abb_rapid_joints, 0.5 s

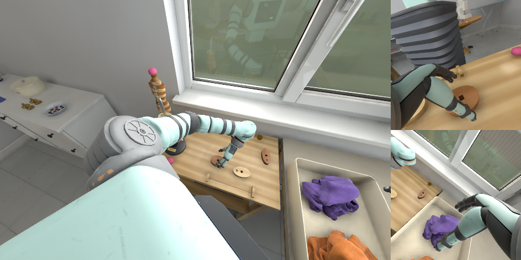R joints 50 72 -40 116 99 -69 46, 462 -199 303, -10 18 -98, 87 50 0, 77, tips 12 -5 105, 18 84 105, 4 84 105. L joints 46 34 -58 65 140 -141 -43, 348 246 46, -30 42 -86, 82 57 0, 76, tips 13 5 105, 18 -84 105, 3 -84 105. Torso joints 314. Base. Head 51 49. Camera 73 60 678, 37 51 -78, 77 -63 -5
T_ROB_R: MoveAbsJ [49.8,71.9,-39.6,116.2,99.3,-69.5,45.6], vmax, fine, tool0;
T_ROB_R: g_MoveTo 76.9;
T_ROB_R: Set_thumb [12.2,-5.3,104.8];
T_ROB_R: Set_index [17.6,84.0,105.4];
T_ROB_R: Set_middle [3.5,84.4,105.4];
T_ROB_L: MoveAbsJ [45.8,34.0,-58.3,65.3,140.4,-141.2,-42.7], vmax, fine, tool0;
T_ROB_L: g_MoveTo 76.5;
T_ROB_L: Set_thumb [12.7,5.3,104.8];
T_ROB_L: Set_index [18.2,-83.9,105.5];
T_ROB_L: Set_middle [3.3,-83.6,105.2];
Set_torso [314.1];
Set_base [0.0,0.0,0.0];
Set_head [50.6,48.8];

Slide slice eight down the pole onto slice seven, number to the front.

T_ROB_R: Set_thumb [12.2,-5.3,104.9];
T_ROB_R: Set_index [17.4,84.8,105.3];
T_ROB_R: Set_middle [3.6,84.3,105.4];
T_ROB_L: MoveAbsJ [44.4,31.2,-56.8,60.9,136.0,-140.3,-46.3], vmax, fine, tool0;
T_ROB_L: g_MoveTo 71.4;
T_ROB_L: Set_thumb [12.8,2.6,104.9];
T_ROB_L: Set_index [17.8,-81.9,105.5];
T_ROB_L: Set_middle [3.3,-80.6,105.1];
Set_base [0.0,0.1,0.0];
